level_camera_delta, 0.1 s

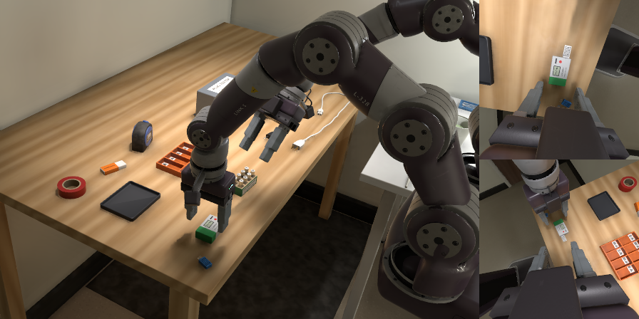R 93 560 895, -42 78 -46, -74 0 68, 46. L 4 668 790, 5 99 9, 90 0 -44, 62. Camera 731, 6 55 83, 99 -11 0

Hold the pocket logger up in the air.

R500500500 L504523512500500499499
